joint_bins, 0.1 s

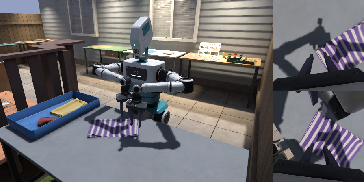R joints 98 -2 -96 89 -83 86 29, 384 82 88, 3 -3 -100, 88 -48 4, 43. L joints 99 51 -98 109 -85 85 73, 440 223 89, 2 -3 -100, 27 -96 3, 46. Torso joints 307. Base. Camera 1265 867 739, -74 -57 -37, -61 79 -1

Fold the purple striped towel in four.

129 122 126 138 127 126 162 86 126 129 127 131 124 124 149 91 128 128 128 128
